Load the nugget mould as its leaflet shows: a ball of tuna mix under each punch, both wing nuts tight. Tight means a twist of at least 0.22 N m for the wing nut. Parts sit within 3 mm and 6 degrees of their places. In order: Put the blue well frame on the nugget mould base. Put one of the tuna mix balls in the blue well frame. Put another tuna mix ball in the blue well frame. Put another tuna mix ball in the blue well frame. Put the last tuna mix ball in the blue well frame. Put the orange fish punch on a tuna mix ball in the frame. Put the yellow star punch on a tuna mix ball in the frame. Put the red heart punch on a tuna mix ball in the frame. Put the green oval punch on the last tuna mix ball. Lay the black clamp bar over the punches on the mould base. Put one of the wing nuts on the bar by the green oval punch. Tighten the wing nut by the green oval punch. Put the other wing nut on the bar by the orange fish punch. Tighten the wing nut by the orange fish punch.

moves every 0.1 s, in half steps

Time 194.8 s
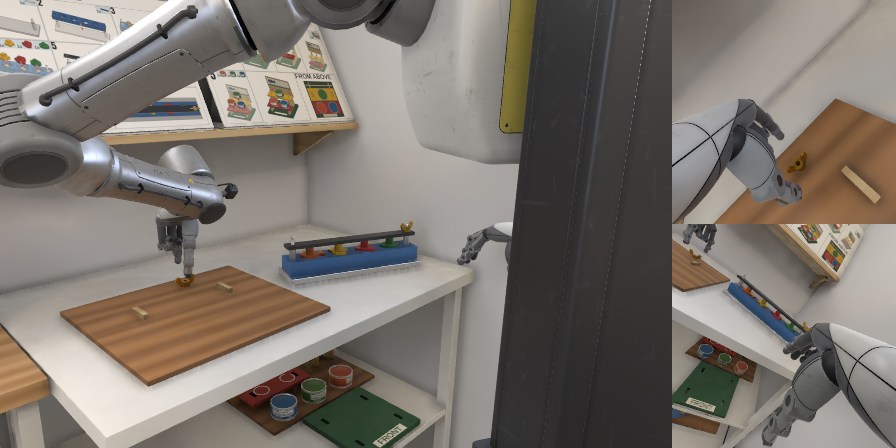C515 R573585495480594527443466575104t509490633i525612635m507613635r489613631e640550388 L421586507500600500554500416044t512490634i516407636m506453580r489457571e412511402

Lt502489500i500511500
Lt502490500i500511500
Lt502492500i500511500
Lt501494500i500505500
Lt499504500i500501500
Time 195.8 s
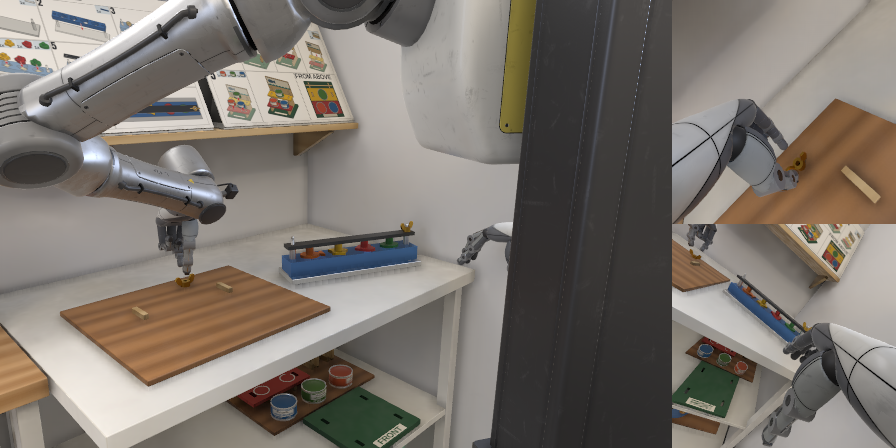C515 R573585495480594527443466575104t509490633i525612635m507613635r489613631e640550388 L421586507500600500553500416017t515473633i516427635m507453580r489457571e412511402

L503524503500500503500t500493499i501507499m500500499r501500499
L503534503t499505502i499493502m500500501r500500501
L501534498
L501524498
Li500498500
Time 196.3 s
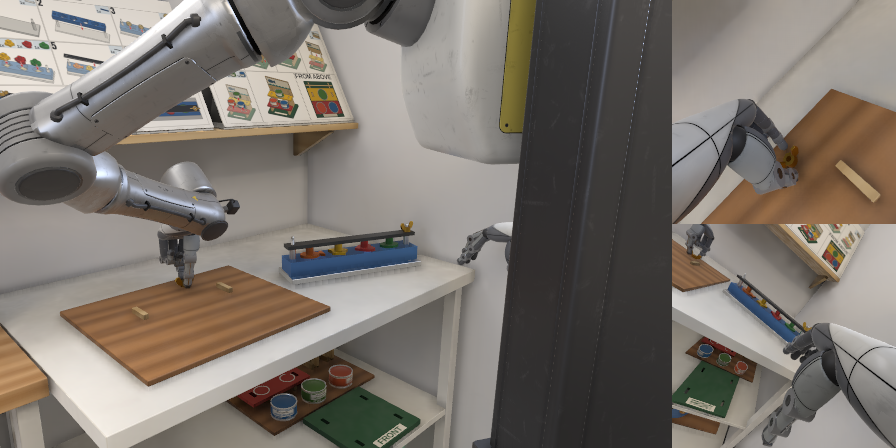C515 R573585495480594527443467575104t509490633i525612635m507613635r489613631e640550388 L421594507499600500553500415018t515473634i516425636m507453580r489457571e415516403

L503500500
hold
hold
Lt501495500i500504500
Lt501493500i500505500
Li500505500
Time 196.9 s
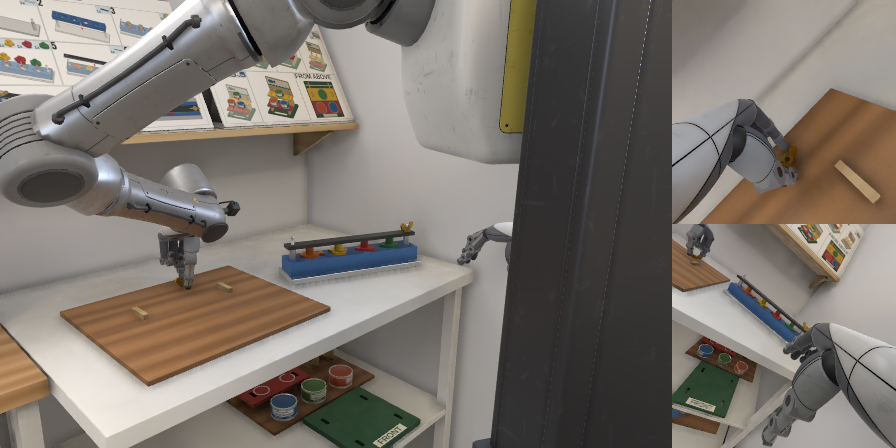C515 R573585495480594527443466575104t509490633i525612635m507613635r489613631e640550388 L421594507499600500553500416014t515470635i517427636m507453580r489457571e415517403

Lt501495500i500506500
Lt501495500i500505500
Lt501495500i500506500
Lt501495500i500506500
Lt500498499i500503499
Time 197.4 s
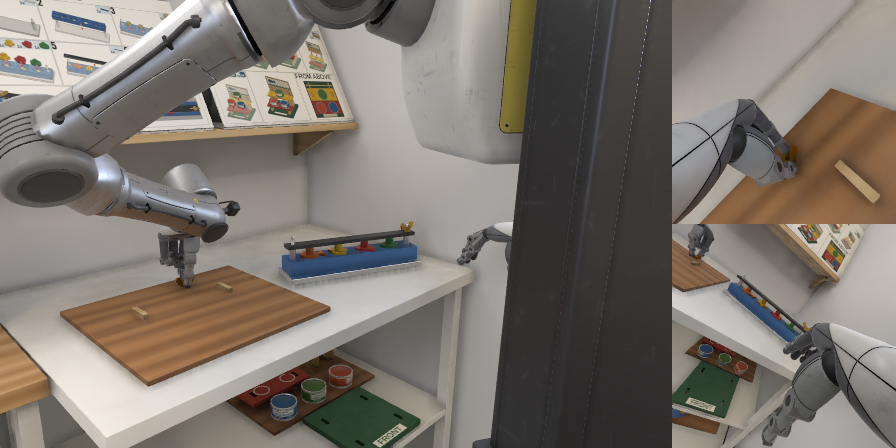C515 R573585495480594527443466575104t509490633i525612635m507613635r489613631e640550388 L421594507499600500553500416005t516464635i517433636m507453580r489457571e415517403

Lt500493497i501507497m500500499r500500499
Lt501488496i502512496m500500496r500500497
L508476499500504500500t501486496i502512496
L520438504500514500500t501487496i502512496r500500497e476456503
L532422512500524500500t501487496m500500497r500500497e469442508
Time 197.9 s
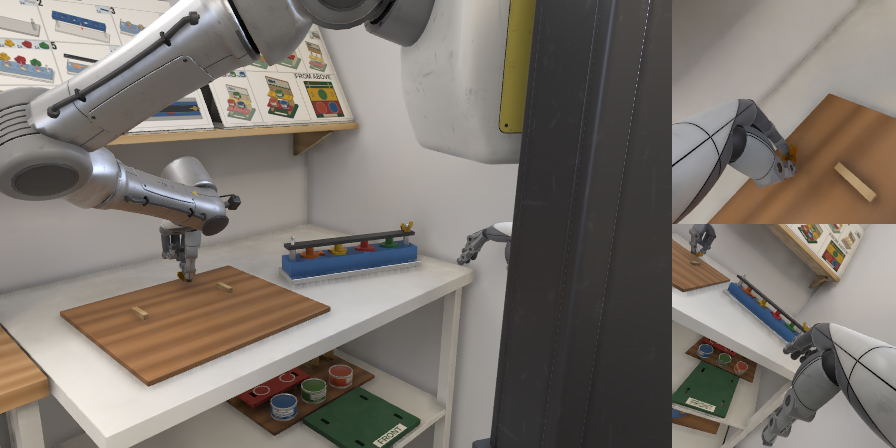C515 R573585495480594527443466575104t509490633i525612635m507613635r489613631e640550388 L423589508499600500550501413003t516463634i517435635m507453577r489457568e413513403

L544438514500532500500t501487496m500500497r500500497
L549460516500538500500t501487496m500500497r500500497
L550474519500540500500t501487496m500500497r500499497
L551480518498540499500t501487496m500500497r500499497
L551480518498538499500t501487496m500500497r500499497
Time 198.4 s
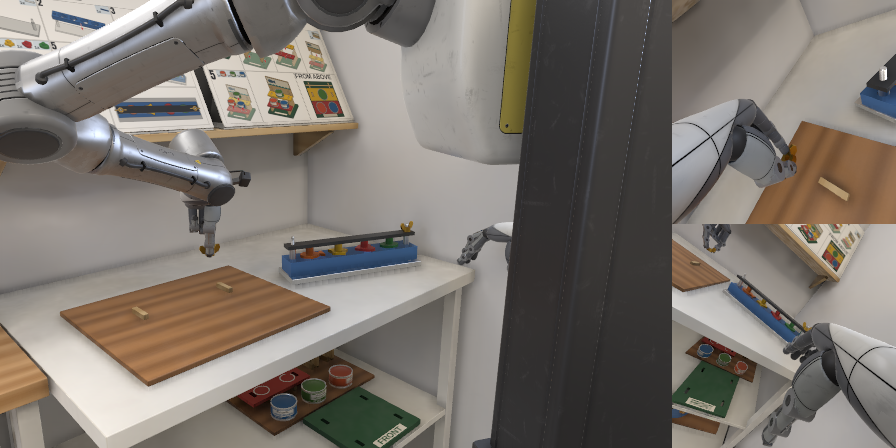C515 R573585495480594527443466575104t509490633i525612635m507613635r489613631e640550388 L435579512499600500519500402003t516463634i517435635m507453572r489456563e409504408

L551480518501538498500t501487496m500500497
L551482518501538498500t501487496m500500497r500499498
L551482515498538499500t501487496m500499498
L551480518498538499500t501487496m500499498r500498499
L551480518500538500500t501487496
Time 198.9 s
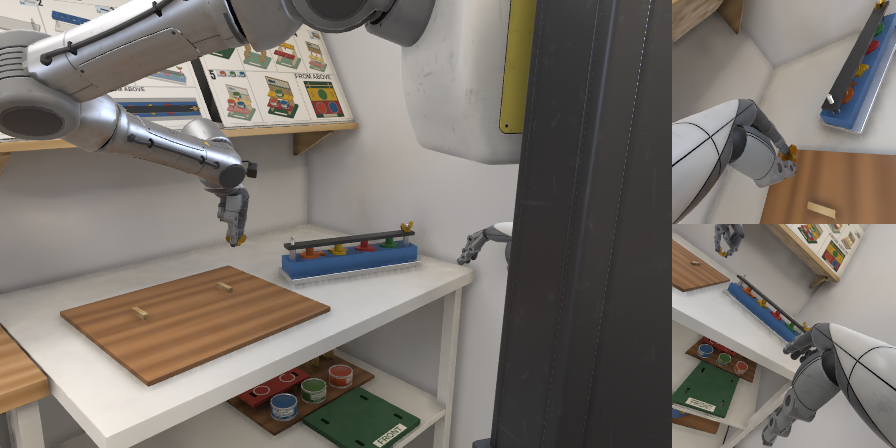C515 R573585495480594527443466575104t509490633i525612635m507613635r489613631e640550388 L447574517499600500484500401004t516463634i517435635m507452568r489454561e408498416

L551482518500538500500t501487496
L551480518501538498500t501487496
L551480518501538498500t501487496e501458554
L551480518500540500500t501487496e503454558
L551480518498540499500t501487496e507460559
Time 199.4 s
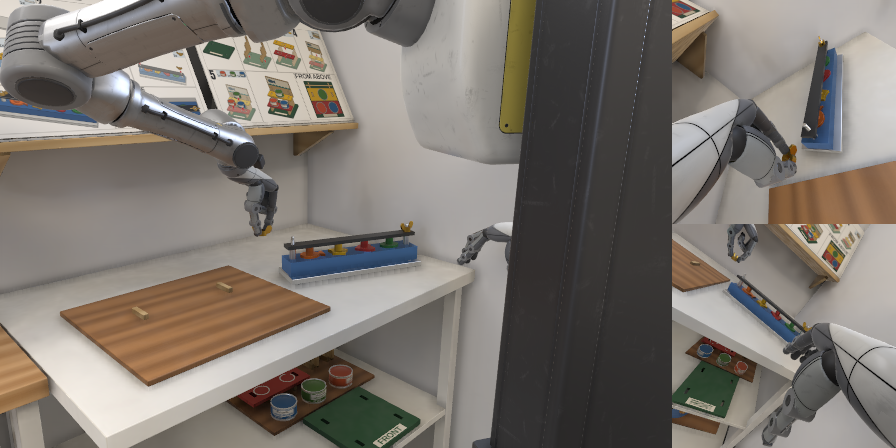C515 R573585495480594527443466575104t509490633i525612635m507613635r489613631e640550388 L460570522499600501451501413004t516463634i517435635m507452568r489453560e408489428

L551482518498538499500t501487496e511464560
L551484518500538500500t501487496
L547494517500536500500t501487496
L545514515498532499500t501487496
L533520510500524500500t501487496
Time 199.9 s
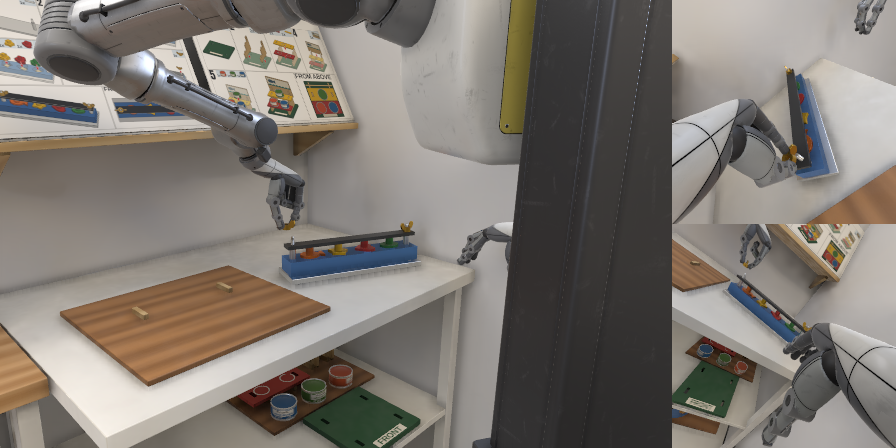C515 R573585495480594527443466575104t509490633i525612635m507613635r489613631e640550388 L472569527500600501425500434004t516463634i517435635m507452568r489453560e412482443

L517510504500512500500t501487496
Lt501487496
Lt501487496
L503498497t500487496
L504500498t500487496
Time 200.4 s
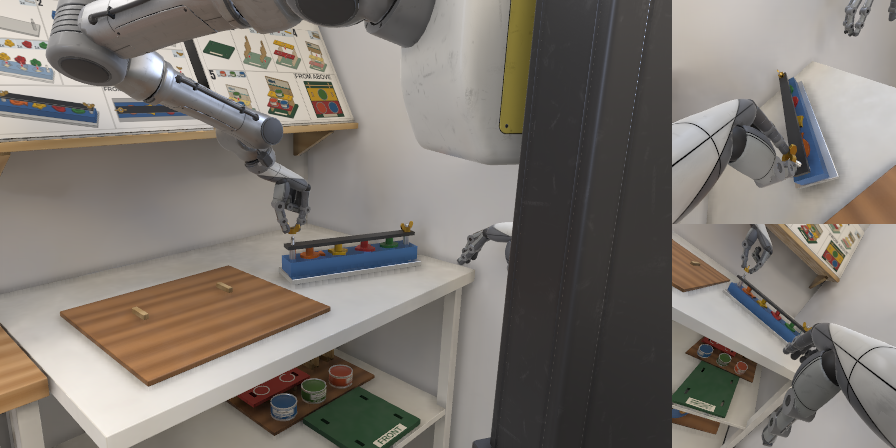C515 R573585495480594527443466575104t509490633i525612635m507613635r489613631e640550388 L474571528500600501422501438004t516463634i517435635m507452568r489453560e413483445

L504504498499500502500t500487496
L503506497t500487496
L501506498t500487496
L501506498502500501500t500487496
L501504498t500487496
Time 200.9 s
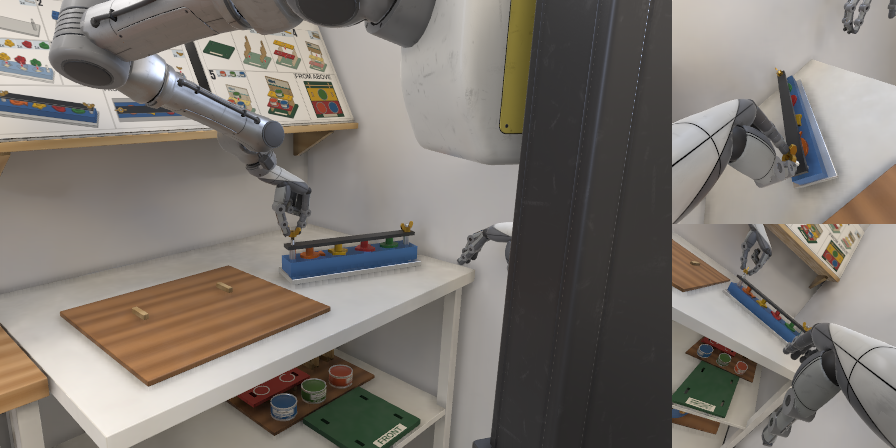C515 R573585495480594527443466575104t509490633i525612635m507613635r489613631e640550388 L475573528499600500422500438004t516463634i517435635m507452568r489453560e414484446

L503506497t500487496
L503508497t500487496
L501510498t500488496
L501510498t500488496
L503508497t500488496
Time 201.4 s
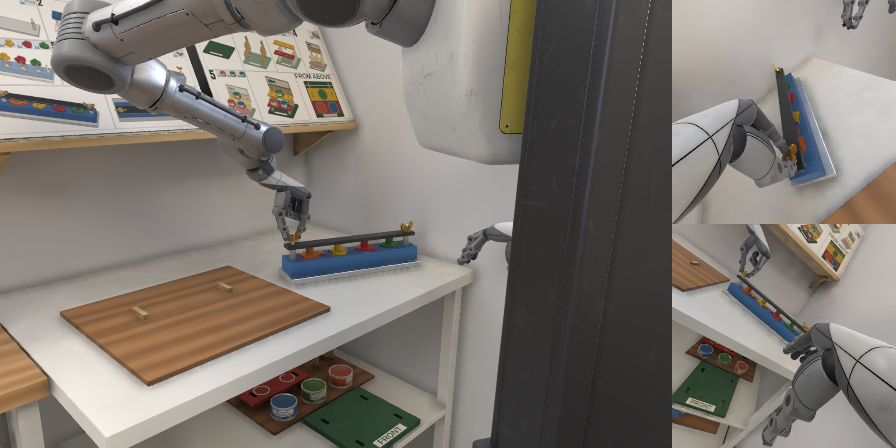C515 R573585495480594527443466575104t509490633i525612635m507613635r489613631e640550388 L474575528499600500422500438004t516463634i517434635m507452568r489453560e414486446

Lt500488496i502513496
Lt500488497
L503498497t500488497
Lt500488497
Lt500494498i501507498
Lt500500499i500501500
Lt500501500i500499500
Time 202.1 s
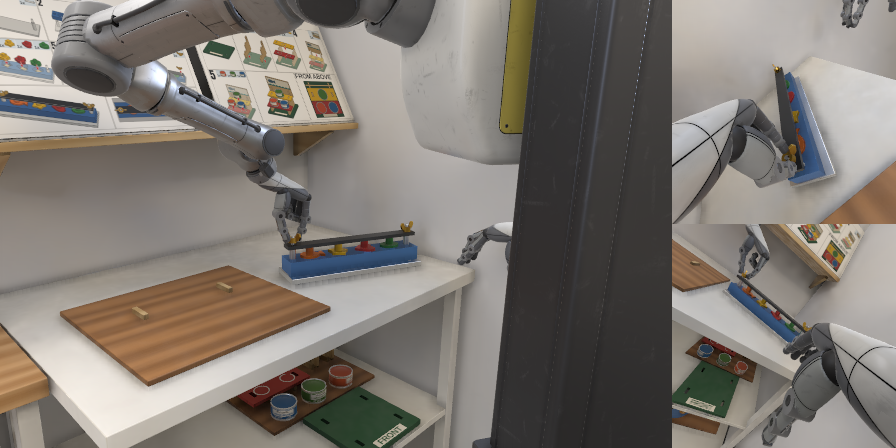C515 R573585495480594527443466575104t509490633i525612635m507613635r489613631e640550388 L475576528499600501422500438005t516464634i517433636m507452567r489453560e414486446

hold
Lt500501500i500499500
L501498498
Lt499505500i500495500m500500501
Lt499509500i500491499m500500502r500502505
Lt498511500i500489500m500501508r500503507
Lt499510500i500491500m500500506r500503507
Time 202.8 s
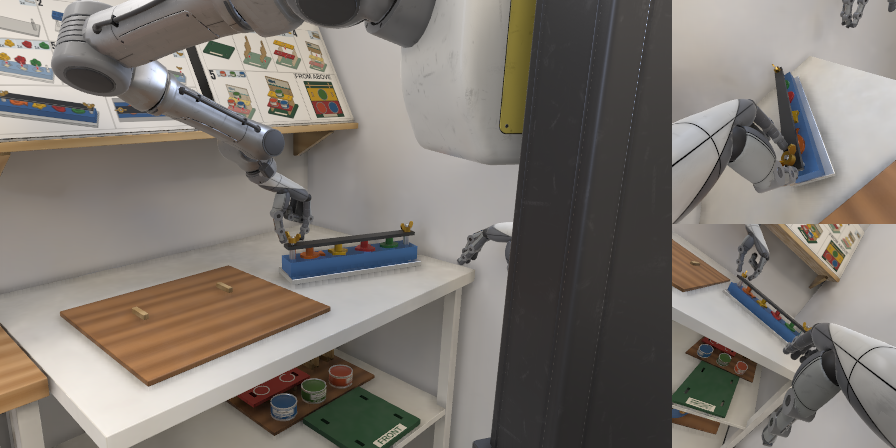C515 R573585495480594527443466575104t509490633i525612635m507613635r489613631e640550388 L474576527499600500422500438018t515473634i516424635m507452570r489455565e414486446

Li500496500m500500507r500501506
Lm500500506
Lr500500503
hold
L506496502500496500500
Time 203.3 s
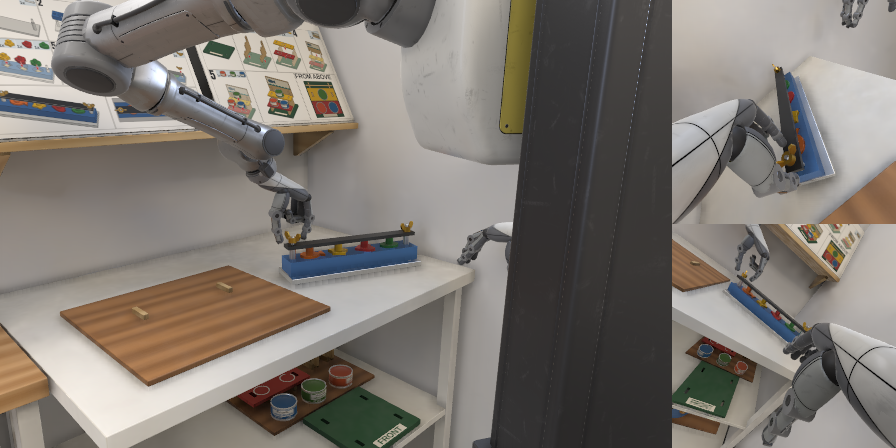C515 R573585495480594527443466575104t509490633i525612635m507613635r489613631e640550388 L474576528499600500422500438026t514479634i517420635m507453579r489457571e414486446

L515490510500490500500
L516488522500486500500
L505494536500484500500
L506498545500484500500
L519498545500484500500
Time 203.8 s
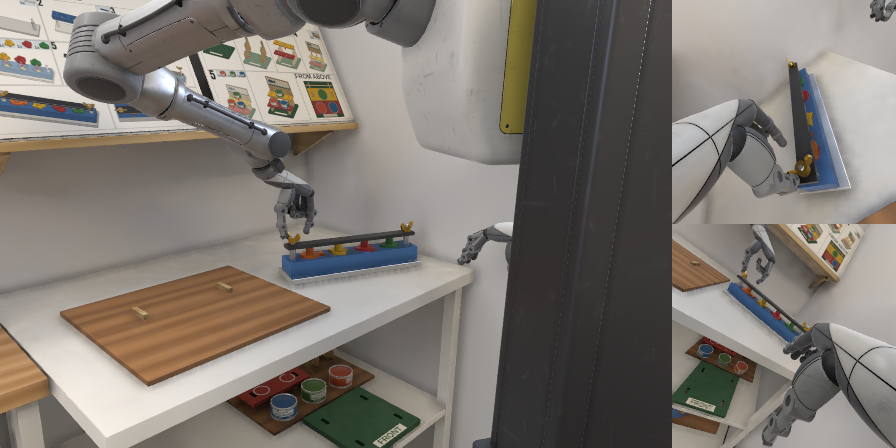C515 R573585495480594527443466575104t509490633i525612635m507613635r489613631e640550388 L476575535500600500430499429029t513481634i517420635m507453580r489457571e417490449

L531498532502484501500
L537498509502482501500
L536498483502482501500t501496499
L526498461502484501500t501495499
L512498450501484498500t501495499
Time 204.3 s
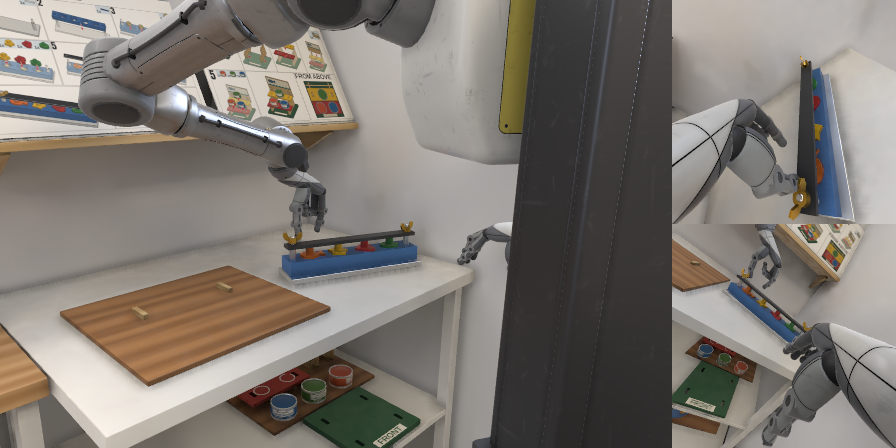C515 R573585496480594527443467575104t509490633i525612635m507613635r489613631e640550388 L483575536499600500441499419026t514478634i517420635m507453580r489457571e419498448

L492500448501484498500
L474502459500484500500t500502501
L462502480500482500500t499504501
L458502506500482500500t499506501e493498486
L461502530500484500500t499506501
